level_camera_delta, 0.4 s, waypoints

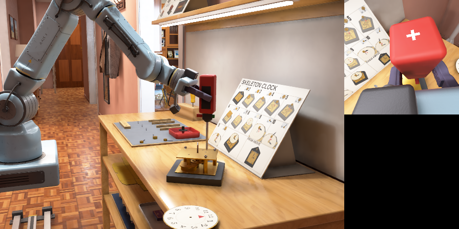R 110 134 1007, 88 39 -28, -30 0 -95, 41. Base. Camera 387, 0 19 98, 100 0 0

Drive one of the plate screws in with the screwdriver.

R500505500499500501490 B500500500
